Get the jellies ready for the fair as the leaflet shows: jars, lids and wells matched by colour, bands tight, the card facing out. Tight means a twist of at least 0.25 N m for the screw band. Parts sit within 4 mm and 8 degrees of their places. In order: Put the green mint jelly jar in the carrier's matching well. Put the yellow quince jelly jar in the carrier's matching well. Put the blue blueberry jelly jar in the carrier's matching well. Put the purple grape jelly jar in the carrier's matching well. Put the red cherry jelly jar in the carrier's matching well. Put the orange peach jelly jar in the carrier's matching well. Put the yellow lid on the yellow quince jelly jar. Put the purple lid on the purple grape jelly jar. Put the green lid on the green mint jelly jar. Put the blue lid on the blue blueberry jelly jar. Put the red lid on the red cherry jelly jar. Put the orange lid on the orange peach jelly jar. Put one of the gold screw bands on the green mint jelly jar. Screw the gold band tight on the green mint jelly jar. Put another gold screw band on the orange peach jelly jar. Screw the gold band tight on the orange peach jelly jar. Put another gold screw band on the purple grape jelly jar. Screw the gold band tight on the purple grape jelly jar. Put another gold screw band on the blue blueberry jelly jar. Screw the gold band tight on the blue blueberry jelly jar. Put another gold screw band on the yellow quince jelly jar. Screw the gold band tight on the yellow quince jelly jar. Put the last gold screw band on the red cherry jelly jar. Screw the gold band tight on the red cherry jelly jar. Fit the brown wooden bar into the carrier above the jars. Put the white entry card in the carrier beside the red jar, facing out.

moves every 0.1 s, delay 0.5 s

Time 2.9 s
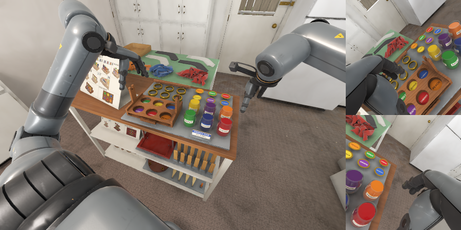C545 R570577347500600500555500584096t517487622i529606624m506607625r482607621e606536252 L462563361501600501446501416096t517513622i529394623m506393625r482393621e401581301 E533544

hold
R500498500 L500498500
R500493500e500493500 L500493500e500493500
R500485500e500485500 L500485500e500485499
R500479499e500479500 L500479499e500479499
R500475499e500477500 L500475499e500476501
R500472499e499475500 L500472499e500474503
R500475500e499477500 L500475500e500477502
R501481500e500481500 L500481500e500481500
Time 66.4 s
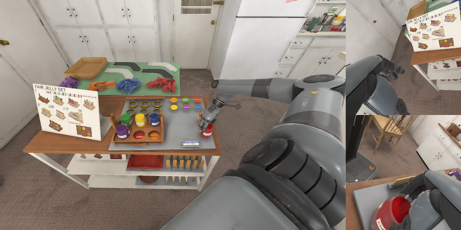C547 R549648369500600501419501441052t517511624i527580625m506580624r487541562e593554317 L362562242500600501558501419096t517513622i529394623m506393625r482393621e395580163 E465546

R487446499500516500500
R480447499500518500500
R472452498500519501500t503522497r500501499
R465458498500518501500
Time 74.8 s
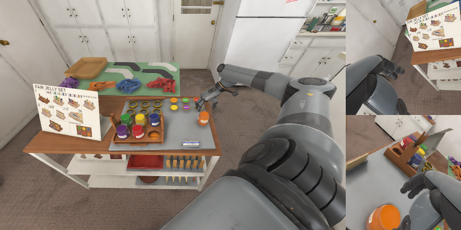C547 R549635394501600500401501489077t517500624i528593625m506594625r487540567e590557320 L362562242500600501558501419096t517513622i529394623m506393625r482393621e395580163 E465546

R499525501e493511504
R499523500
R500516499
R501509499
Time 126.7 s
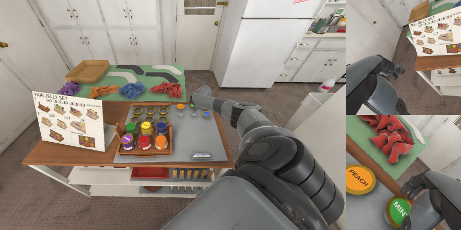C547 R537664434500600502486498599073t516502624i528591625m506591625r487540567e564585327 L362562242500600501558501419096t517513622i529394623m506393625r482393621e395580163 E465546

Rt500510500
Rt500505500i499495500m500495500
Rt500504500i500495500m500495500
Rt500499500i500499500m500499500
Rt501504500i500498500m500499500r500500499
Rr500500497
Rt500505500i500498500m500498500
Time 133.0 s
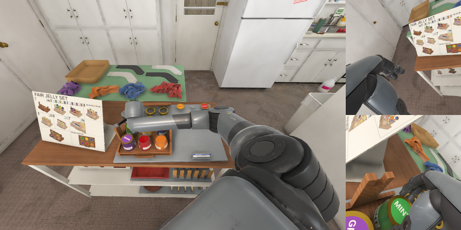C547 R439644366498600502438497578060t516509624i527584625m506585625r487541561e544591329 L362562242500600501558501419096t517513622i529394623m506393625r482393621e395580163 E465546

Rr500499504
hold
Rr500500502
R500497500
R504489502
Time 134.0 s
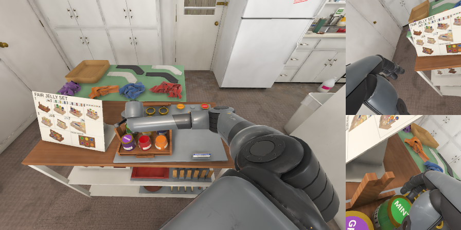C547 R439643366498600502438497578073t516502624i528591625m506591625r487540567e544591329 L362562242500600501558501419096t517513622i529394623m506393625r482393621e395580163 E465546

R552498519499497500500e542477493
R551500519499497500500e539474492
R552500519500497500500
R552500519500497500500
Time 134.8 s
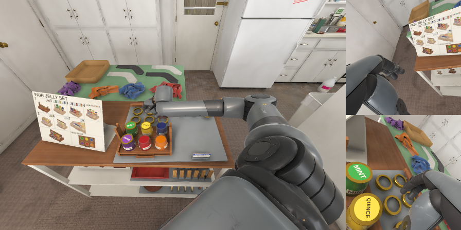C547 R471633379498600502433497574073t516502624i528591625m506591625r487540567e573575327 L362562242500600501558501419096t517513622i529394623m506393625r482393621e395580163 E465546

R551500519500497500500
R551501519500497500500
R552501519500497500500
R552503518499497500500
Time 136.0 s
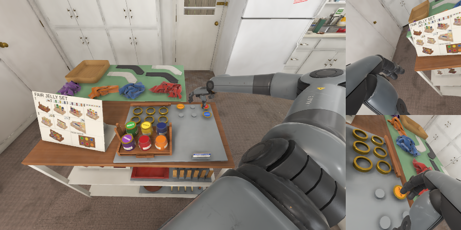C547 R539635404498600502424497564073t516502624i528591625m506591625r487540567e593550316 L362562242500600501558501419096t517513622i529394623m506393625r482393621e395580163 E465546

R503515500
hold
hold
hold
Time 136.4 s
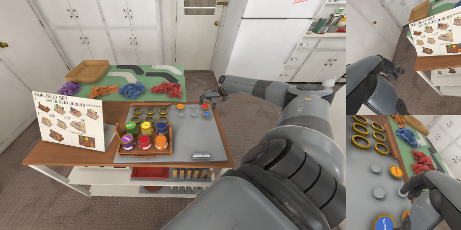C547 R557647411497600502421497561073t516502624i528591625m506591625r487540567e591562318 L361562242500600501558501419096t517513622i529394623m506393625r482393621e395580163 E465546

R499506499500500499500
R499514498
R499519498500501499500
R499519499
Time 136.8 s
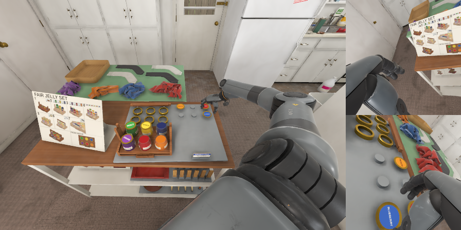C547 R559654412497600501420496559073t516502624i528591625m506591625r487540567e588569320 L362562242500600501558501419096t517513622i529394623m506393625r482393621e395580163 E465546

R499516499
R500511499501500500500
R500505500
hold
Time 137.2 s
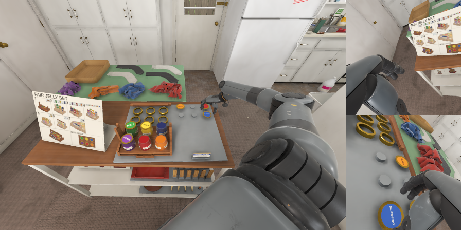C547 R559657411498600502420497559073t516502624i528591625m506591625r487540567e587570320 L362562242500600501558501419096t517513622i529394623m506393625r482393621e395580163 E465546

R500500500
hold
hold
hold
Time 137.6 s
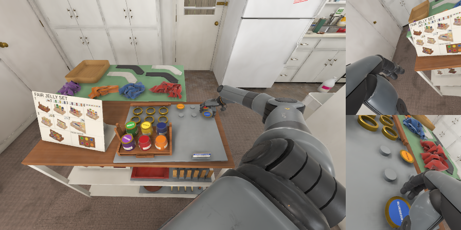C547 R559664411498600502420497560073t516502624i528591625m506591625r487540567e585575320 L362562242500600501558501419096t517513622i529394623m506393625r482393621e395580163 E465546

Rt501505500i500495500m500495500
R500499500t501510500
Rt500504500i500495500m500495500
Rt500504500i500495500m500495500
Rt500503500i500495500m500495500
Ri500499500m500499499r500500499
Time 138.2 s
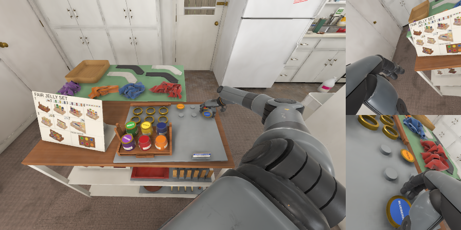C547 R559664411498600502420497560073t516502624i528591625m506591625r487540567e585575320 L362562242500600501558501419096t517513622i529394623m506393625r482393621e395580163 E465546

Rt500504500r500500497
Rt500506500i500499500m500498500
Rt500505500i500498500r500500497
Rt500504500i500497500m500497500r500500497
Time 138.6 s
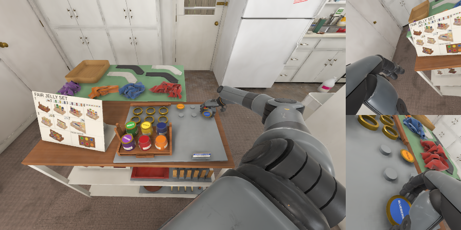C547 R559664411498600502420497560060t517509624i527585625m506585625r487540567e585575320 L362562242500600501558501419096t517513622i529394623m506393625r482393621e395580163 E465546

hold
Rr500501498
hold
hold
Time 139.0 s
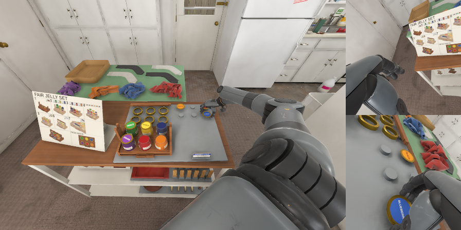C547 R559664411498600502420497560058t517510624i527585625m506585625r487540564e585575320 L362562242500600501558501419096t517513622i529394623m506393625r482393621e395580163 E465546

R500489500
R499476500
R496463498500502500500e515467497
R493453496500505500500
R488449493500507500500
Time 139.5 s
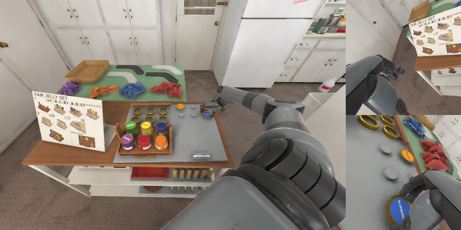C547 R559664411498600502420497560058t517510624i527584625m506584625r487541561e585575320 L362562242500600501558501419096t517513622i529394623m506393625r482393621e395580163 E465546

R481452489499507500500
R474456486500507500500
R468461483500507501500
R462470479499507501500
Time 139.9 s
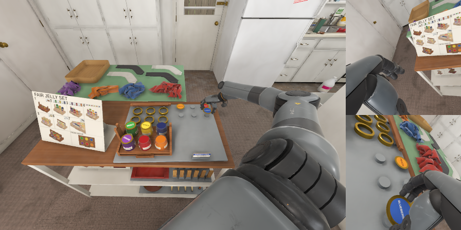C547 R557652411499600503421497562058t517510624i527584625m506584625r487541561e589567319 L361562242500600501558501419096t517513622i529394623m506393625r482393621e395580163 E465546

R458476478499507501500
R455483475500508501500
R453489475500508501500
R452495474500507501500
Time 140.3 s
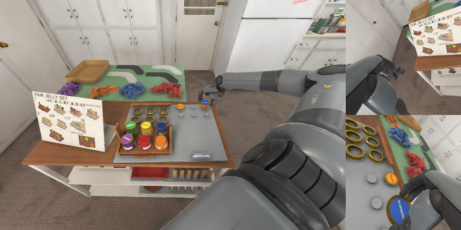C547 R548632405499600503429497570058t517510624i527584625m506584625r487541561e595546315 L362562242500600501558501419096t517513622i529394623m506393625r482393621e395580163 E465546

R452498474500507501500
R453499474500508501500
R453500475500508501500
R452500474500507501500
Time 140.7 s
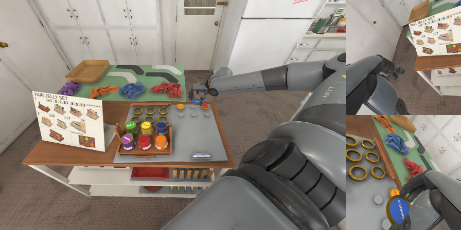C547 R530622395499600502437498578058t517510624i527584625m506584625r487541561e595536311 L362562242500600501558501419096t517513622i529394623m506393625r482393621e395580163 E465546

R453502474500507500500
R454506475500507500500
R457511476500507500500e474543518
R469515482500505500500e478534512
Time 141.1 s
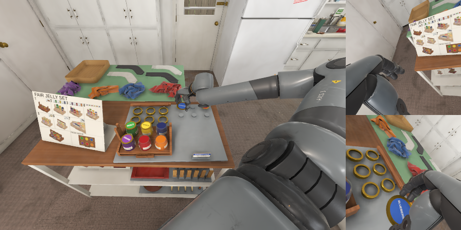C547 R510621383499600502446497584058t517510624i527584625m506584625r487541561e595541313 L362562242500600501558501419096t517513622i529394623m506393625r482393621e395580163 E465546

R482517489500503500500e485523506
R493512495500502500500
hold
hold
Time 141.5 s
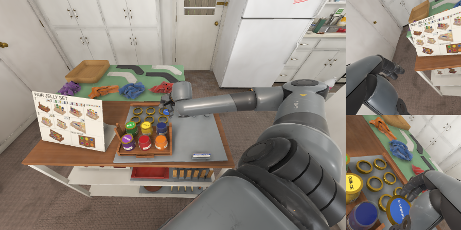C547 R489623371499600502456497590058t517510624i527584625m506584625r487541561e589559320 L362562242500600501558501419096t517513622i529394623m506393625r482393621e395580163 E465546

hold
R500510500
R500521500
R500528500
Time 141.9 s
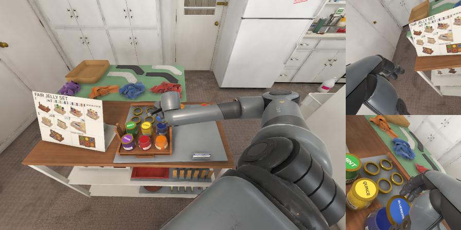C547 R483629368499600503460497592058t517510624i527584625m506584625r487541561e582570324 L362563242500600501558501419096t517513622i529394623m506393625r482393621e395580163 E465546

R501530500
R501524500
R500514500
R500506499
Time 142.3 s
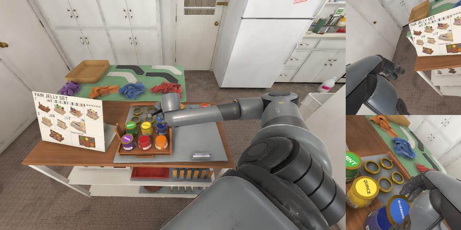C547 R483632368499600502460497592058t517510624i527584625m506584625r487541561e582571324 L362563242500600501558501419096t517513622i529394623m506393625r482393621e395580163 E465546

hold
hold
Rt500502500i500499500m500499500
Rt501500500i500499500m500499500
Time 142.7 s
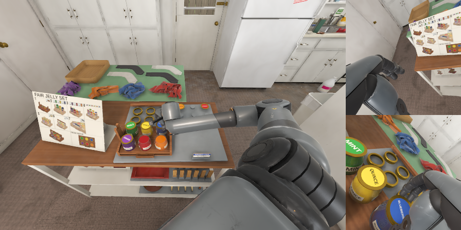C547 R483643368499600502460497592058t517510624i527584625m506584625r487541561e580577322 L362562242500600501558501419096t517513622i529394623m506393625r482393621e395580163 E465546

Rt500499500i500501500m500501500
Rt500498500i500502500m500502500
Rt500498500i500503500m500503500
Rt500497500i500503500m500503500
Rt500494500i500505500m500505500r500500502
Rt500495500r500499504
Rm500503500r500499505
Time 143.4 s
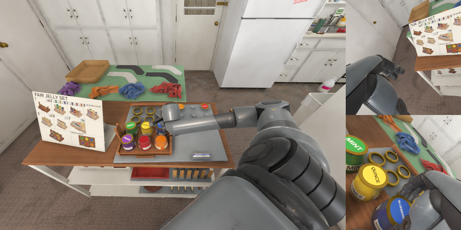C547 R483644368499600503460497592060t517509624i527585625m506585625r487541561e580578322 L362563242500600501558501419096t517513622i529394623m506393625r482393621e395580163 E465546

hold
Rr500500502
R500499500
R500493500
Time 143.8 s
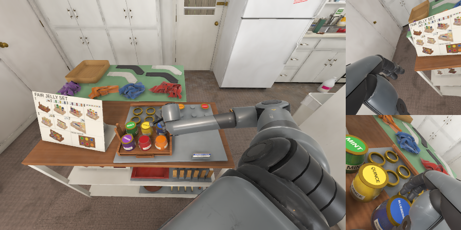C547 R483644368499600503460497592069t517504624i527590625m506590625r487541562e580578322 L362563242500600501558501419096t517513622i529394623m506393625r482393621e395580163 E465546

R500483500
R501470501500501500500
R502458503500503500500e505477505
R509455508500505500500e507471504
R520460517500506500500
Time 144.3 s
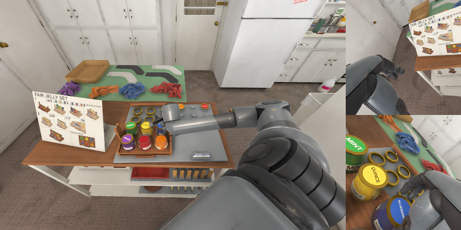C547 R483644368499600502460497592073t517502624i528591625m506591625r487540566e580578322 L362562242500600501558501419096t517513622i529394623m506393625r482393621e395580163 E465546

R530472525500506500500
R537485530500506500500
R540495534500506500500
R541499535500506500500
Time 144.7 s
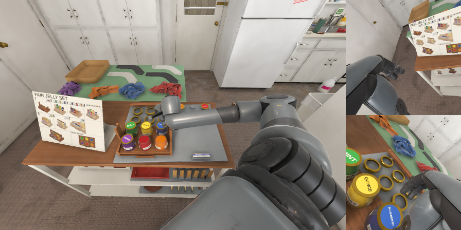C547 R483631368499600503462497592073t517502624i528591625m506591625r487540566e582572323 L362562242500600501558501419096t517513622i529394623m506393625r482393621e395580163 E465546

R541500535500506500500
R542500535500506499500
R542500534500506499500
R541500534500507500500e501489498
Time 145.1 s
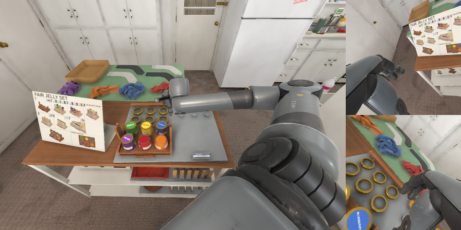C547 R495618378499600503471497596073t517502624i528591625m506591625r487540566e588559321 L362562242500600501558501419096t517513622i529394623m506393625r482393621e395580163 E465546

R541502534500507500500
R541503534501506500500
R540507533501506500500
R540510533500506500500
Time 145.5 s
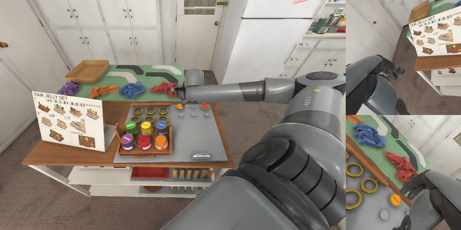C547 R513618394499600503479497598073t517502624i528591625m506591625r487540566e592552318 L362562242500600501558501419096t517513622i529394623m506393625r482393621e395580163 E465546

R538515532500506500500
R537522531501507499500
R533530527501506499500
R528538523500506499500
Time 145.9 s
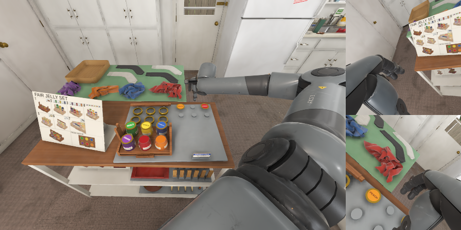C547 R531619409499600503489497599073t517502624i528591625m506591625r487540566e593549317 L362562242500600501558501419096t517513622i529394623m506393625r482393621e395580163 E465546

R522544518500506500500
R514548512501506500500
R508544507501506499500
R503534503501504499500
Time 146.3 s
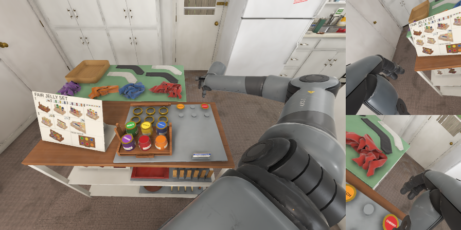C547 R547625423499600503498497600073t517502624i528591625m506591625r487540566e590556320 L362562242500600501558501419096t517513622i529394623m506393625r482393621e395580163 E465546

R500522500
R500509499501501500500
R500502499
R500500500
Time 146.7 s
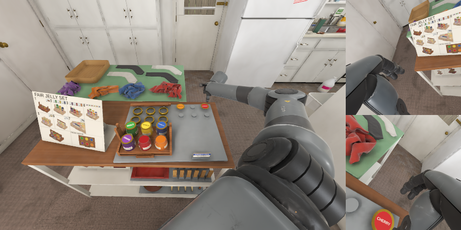C547 R557644432499600502507498600073t517502624i528591625m506591625r487540566e583570323 L362562242500600501558501419096t517513622i529394623m506393625r482393621e395580163 E465546

hold
R499503500
R499510500500500499500
R500516500
